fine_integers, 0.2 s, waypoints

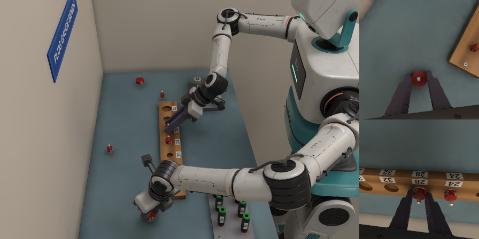R 545 -67 42, 64 0 -77, -1 100 0, 27. L 564 313 27, 24 -25 -94, -70 -71 0, 31. Base. Camera 416 1013 991, 6 -76 -65, -100 -8 0
54473,-6722,4157,-71,24447,4,2674,56381,31253,2670,27418,-11240,4893,3108,0,0,0

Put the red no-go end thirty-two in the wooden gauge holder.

54524,-6712,3857,-183,24400,-2,3875,56344,31276,2746,27378,-11328,4821,2015,1,1,0
